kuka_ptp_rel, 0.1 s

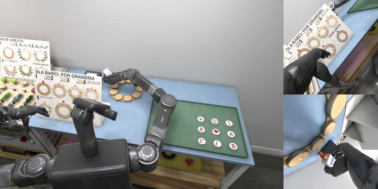R joints 106 31 -80 70 122 -40 -138, 751 -42 81, 87 42 -25, -49 80 -36, 38, tips 16 19 125, 21 72 126, 4 72 125, -12 71 121, -28 69 109. L joints 105 96 -42 130 120 -84 6, 340 310 146, 3 -3 -100, -79 61 -4, 96, tips 15 12 123, 21 -106 124, 4 -106 125, -13 -107 122, -28 -104 102. Torso joints 108. Base. Camera -246 -168 880, 70 -7 -71, -11 -99 -1

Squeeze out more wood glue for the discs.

R: PTP_REL {A1 0.19, A2 0.11, A3 -1.12, A4 0.43, A5 0.70, A6 0.97, A7 -0.29}
R: GRIP(22.8)
